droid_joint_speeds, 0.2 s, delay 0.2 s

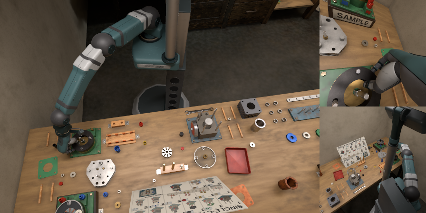R joints -60 71 48 39 3, 399 628 58, -16 -22 -96, 51 81 -28, 13, tips 15 28 125, 15 66 125, 7 45 62. Torso joints 674. Base. Camera -59 905 1014, 4 -49 -87, -100 -6 -1

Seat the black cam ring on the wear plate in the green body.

[0.00, 0.00, 0.01, 0.00, 0.00, 0.73, 0.000, -0.019, -0.001, 0.000, 0.034, 0.005, 0.000, -0.005, 0.030, 0.000, 0.000, 0.000, 0.00]
